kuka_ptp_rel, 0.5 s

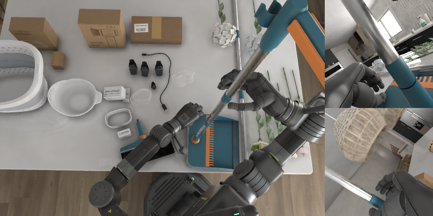R joints 16 97 65 128 -85 60 -43, 237 -247 1592, 51 84 17, 85 -52 4, 40, tips 15 19 125, 21 75 126, 4 74 126, -13 74 122, -27 76 109. L joints 69 -4 -91 84 92 -17 -19, 299 -322 1028, -11 -58 -81, 2 81 -58, 8, tips 15 -36 124, 21 -58 126, 3 -59 125, -13 -59 122, -27 -61 109. Torso joints 376. Camera 202 10 2171, 19 -20 -96, -70 -72 1

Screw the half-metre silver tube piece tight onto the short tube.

R: PTP_REL {A1 -10.31, A2 -2.32, A3 -7.80, A4 -14.66, A5 52.37, A6 -13.26, A7 -52.83}
R: GRIP(40.1)
L: GRIP(17.4)
